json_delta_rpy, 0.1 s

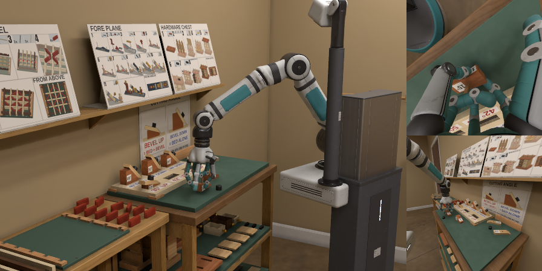R 321 491 870, -1 7 -100, 93 38 2, 33, tips 0 -22 146, 109 -35 131, 15 21 147, -15 21 147, 20 6 93. Base. Camera -1107 1687 1473, 74 -63 -22, -65 -76 0

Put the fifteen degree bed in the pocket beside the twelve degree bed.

{"arm": {"position": {"x": 0.0, "y": 0.1, "z": 4.8}, "grip": 0.11}}
